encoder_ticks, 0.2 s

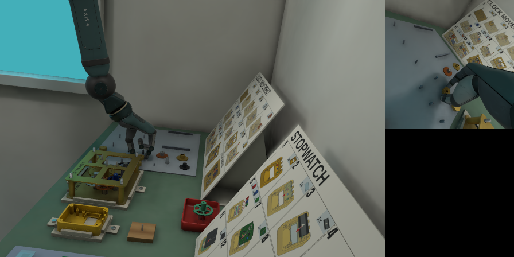R joints 14 68 101 -26 0, 594 -121 819, 0 0 -100, 97 -25 0, 8, tips 15 31 125, 15 64 126, 7 44 69. Torso joints 792. Base. Camera 257 -950 1230, 49 80 -33, 87 -49 10
2212,2821,3195,1756,2050,8,15,31,125,15,64,126,7,44,69,792,0,0,2048

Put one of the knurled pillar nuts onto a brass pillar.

2212,2805,3207,1761,2050,0,16,38,123,16,57,124,7,44,66,792,0,0,2048
